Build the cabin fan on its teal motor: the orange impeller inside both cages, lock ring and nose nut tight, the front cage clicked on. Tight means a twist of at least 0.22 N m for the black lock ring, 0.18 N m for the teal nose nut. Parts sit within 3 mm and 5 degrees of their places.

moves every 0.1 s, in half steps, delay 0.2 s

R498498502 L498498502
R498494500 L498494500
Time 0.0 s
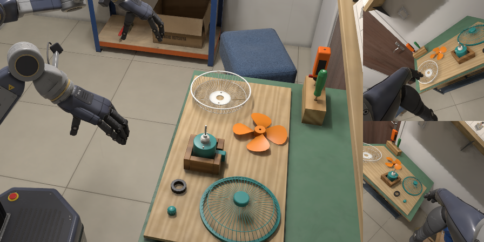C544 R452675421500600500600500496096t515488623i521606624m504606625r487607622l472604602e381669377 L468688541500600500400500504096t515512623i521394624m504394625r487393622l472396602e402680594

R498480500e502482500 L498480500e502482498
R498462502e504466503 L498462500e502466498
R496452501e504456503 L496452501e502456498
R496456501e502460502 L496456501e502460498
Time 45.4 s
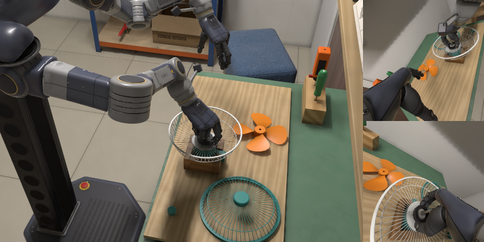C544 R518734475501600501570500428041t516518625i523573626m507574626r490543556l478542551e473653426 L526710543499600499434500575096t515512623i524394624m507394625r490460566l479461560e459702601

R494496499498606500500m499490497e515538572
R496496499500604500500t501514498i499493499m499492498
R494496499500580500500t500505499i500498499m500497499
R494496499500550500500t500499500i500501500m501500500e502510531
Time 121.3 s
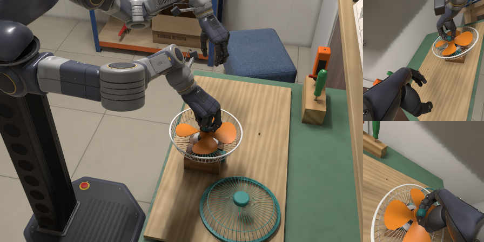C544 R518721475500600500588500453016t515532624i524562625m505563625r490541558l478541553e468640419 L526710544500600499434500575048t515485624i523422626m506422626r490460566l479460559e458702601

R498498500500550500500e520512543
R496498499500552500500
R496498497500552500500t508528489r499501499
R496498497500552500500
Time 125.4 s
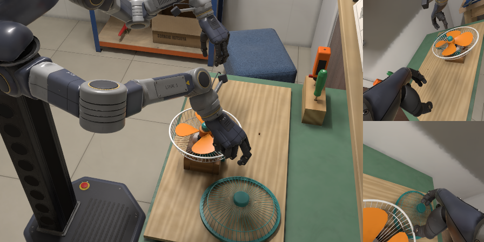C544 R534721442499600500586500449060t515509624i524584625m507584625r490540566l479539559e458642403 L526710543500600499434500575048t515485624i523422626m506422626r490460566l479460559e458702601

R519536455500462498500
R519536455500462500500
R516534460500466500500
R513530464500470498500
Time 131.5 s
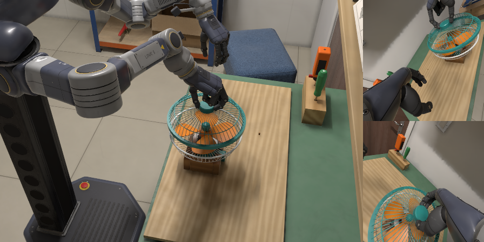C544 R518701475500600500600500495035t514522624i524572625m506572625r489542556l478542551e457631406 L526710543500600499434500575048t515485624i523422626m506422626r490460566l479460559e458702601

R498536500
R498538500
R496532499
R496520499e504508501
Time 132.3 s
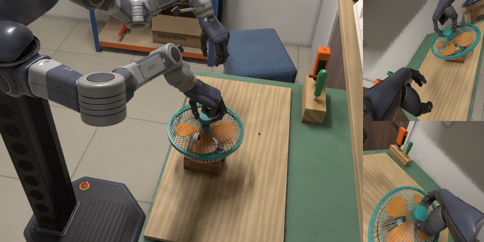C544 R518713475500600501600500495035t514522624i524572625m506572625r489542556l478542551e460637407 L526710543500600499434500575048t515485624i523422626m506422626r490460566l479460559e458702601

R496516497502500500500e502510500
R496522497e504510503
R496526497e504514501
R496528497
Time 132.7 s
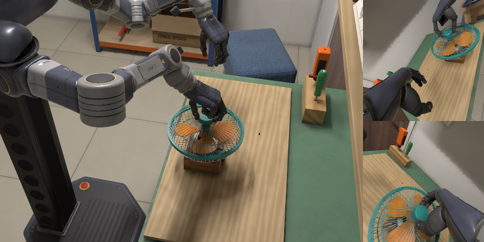C544 R518713475501600501600499495035t514522624i523572625m506572624r489542556l478542551e460638407 L525709544500600499434501575048t515485624i523422626m506422626r490460566l479460559e458702601

R496528497
hold
hold
R496518499
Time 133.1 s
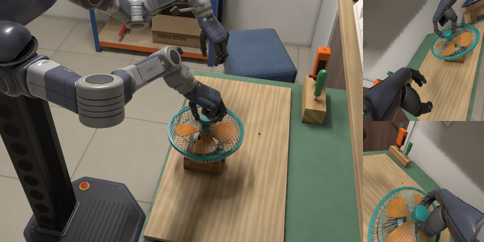C544 R518714475501600502600499495035t514521624i523571625m506571624r489542556l478542551e460638407 L525710543500600499434501575048t515485624i523422626m506422626r490460566l479460559e458702601

R496508499
R496500499
R496494499
R496494499
R496494499
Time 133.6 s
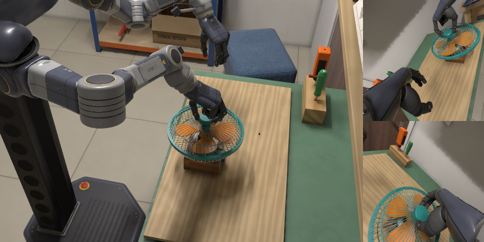C544 R518713475500600501600500495035t514521624i523571625m506571624r489542556l478542551e460638406 L526710543500600499434500575048t515485624i523422626m506422626r490460566l479460559e458702601

hold
hold
hold
R496498499
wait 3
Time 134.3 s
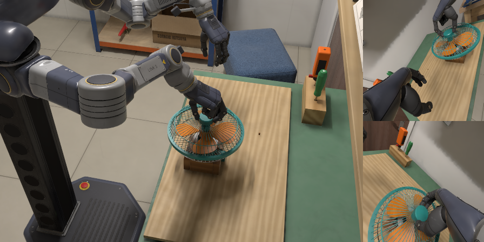C544 R518713475500600501600500495035t514521624i523572625m506572624r489542556l478542551e460638406 L526710544500600499434500575048t515485624i523422626m506422626r490460566l479460559e458702601

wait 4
R496496499500502500500t503528492i499485497m500486496
R496492499t501509498i500496499m500496499
R496480499t500499500i500501500m500501500
R494464497t500498500i499502500m500502500
R483448483t500497500i499503500m500503500
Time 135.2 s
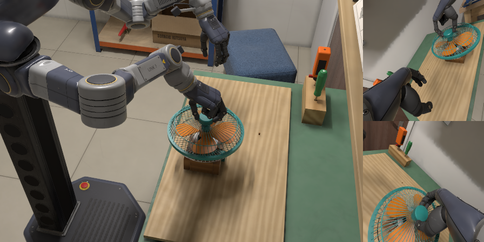C544 R518713475500600501600500494037t514520624i524572625m506572625r489542556l478542551e460638406 L526710543500600499434500575048t515485624i523422626m506422626r490460566l479460559e458702601

R466448465t500489500i500510500m500510500r500500503l500499503e460462472
R452450450r500499504e445478455
R444454443t501493500r501497504l501498506e437518437
R439458437r500499505l501499503e430548430
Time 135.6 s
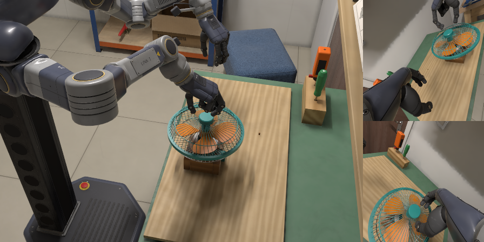C544 R513702470500600501600500494050t514514624i524579625m506579625r489542558l478541552e451631399 L526710544500600499434501575048t515485624i523422626m506422626r490460566l479460559e458702601

R439458436i500501500m500501500r500500504l500500503e426546439
R446462443r500500504l500500502e434546453
R454466455r500500502e442532465
R466476467r500500502e453512477
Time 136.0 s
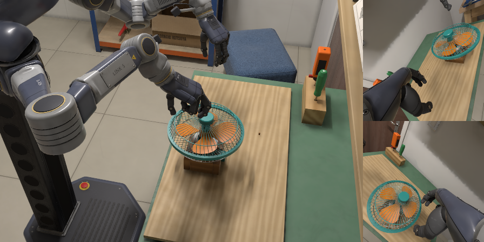C544 R501692456501600501600499494058t515510624i524583625m506583625r490541563l478540557e435641385 L526710543500600499434500575048t515485624i523422626m506422626r490460566l479460559e458702601

R478484477500498502500l501500501e470504488
R490492490
hold
Rl500499501
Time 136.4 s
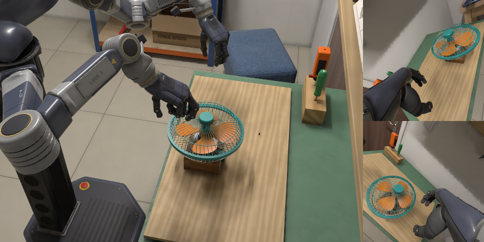C544 R494687449500600502600500495058t515510624i524583625m506583625r490541565l479540559e427642382 L526710543500600499434500575048t515485624i523422626m506422626r490460566l479460559e458702601

hold
hold
hold
hold
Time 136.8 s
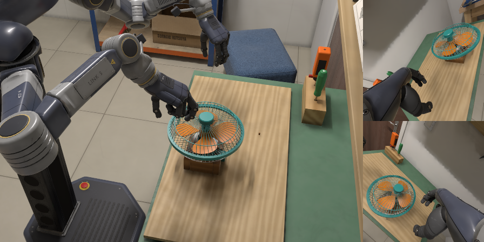C544 R494687449500600501600500495058t515510624i524583625m506583625r490541566l478539560e428642382 L526710543500600499434500575048t515485624i523422626m506422626r490460566l479460559e458702601

hold
hold
hold
hold
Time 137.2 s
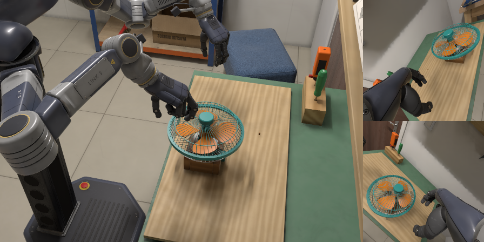C544 R494687449500600501600500495058t515510624i524583625m506583625r490541566l478539560e428642382 L526710543500600499434500575048t515485624i523422626m506422626r490460566l479460559e458702601

hold
hold
hold
hold
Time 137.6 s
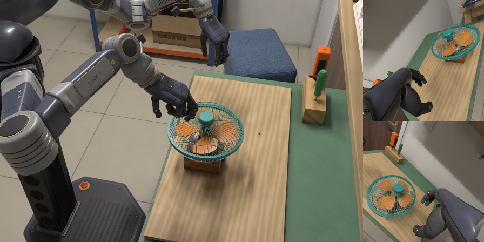C544 R494687449500600501600500495058t515510624i524583625m506583625r490541566l478539560e428642382 L526710543500600499434500575048t515485624i523422626m506422626r490460566l479460559e458702601

done
